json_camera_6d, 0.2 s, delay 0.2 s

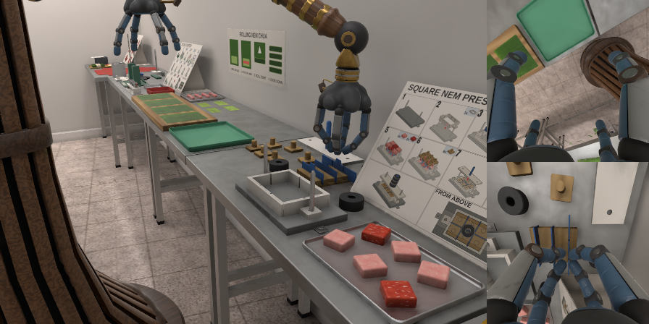R 257 -38 1109, -3 94 33, 92 16 -37, 16, tips 0 -19 177, 16 -1 176, 0 16 176, -16 -1 176. L -317 -381 1383, 2 94 33, 63 25 -73, 195, tips 0 110 179, 110 0 179, 0 -110 179, -110 0 179. Base. Camera 424, -2 -94 -34
{"right": {"position": [0.257, -0.038, 1.109], "rotation": [0.400, -0.297, 0.867, 0.916, 0.156, -0.369], "gripper": 0.016, "thumb": [0.000, -0.019, 0.177], "index": [0.016, -0.001, 0.176], "middle": [0.000, 0.016, 0.176], "ring": [-0.016, -0.001, 0.176]}, "left": {"position": [-0.317, -0.381, 1.383], "rotation": [0.773, -0.227, 0.593, 0.634, 0.246, -0.733], "gripper": 0.195, "thumb": [0.000, 0.110, 0.179], "index": [0.110, 0.000, 0.179], "middle": [0.000, -0.110, 0.179], "ring": [-0.110, 0.000, 0.179]}, "base": [0.000, 0.000, 0.000]}

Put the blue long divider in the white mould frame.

{"right": {"position": [0.258, -0.030, 1.113], "rotation": [0.398, -0.302, 0.866, 0.917, 0.151, -0.369], "gripper": 0.024, "thumb": [0.000, -0.021, 0.179], "index": [0.022, 0.000, 0.179], "middle": [0.000, 0.022, 0.179], "ring": [-0.022, 0.000, 0.179]}, "left": {"position": [-0.317, -0.381, 1.383], "rotation": [0.773, -0.228, 0.592, 0.634, 0.247, -0.732], "gripper": 0.195, "thumb": [0.000, 0.110, 0.179], "index": [0.110, 0.000, 0.179], "middle": [0.000, -0.110, 0.179], "ring": [-0.110, 0.000, 0.179]}, "base": [0.000, 0.000, 0.000]}
